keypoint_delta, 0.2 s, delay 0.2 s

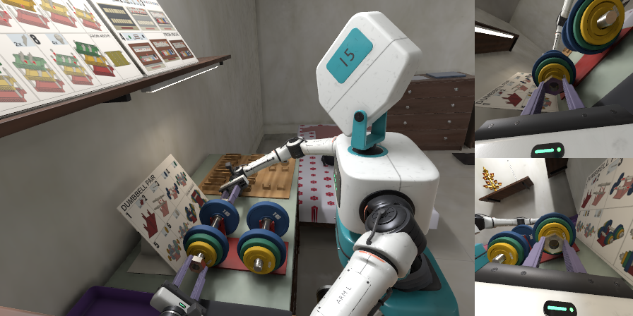R -107 595 929, -23 0 -97, -85 49 20, 44. L -181 595 613, 16 6 98, 70 69 -16, 44. Base. Camera 695, -4 40 92, 99 10 0

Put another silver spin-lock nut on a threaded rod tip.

R500500504487504503514496497 L500500496487494503512510498 B500500500
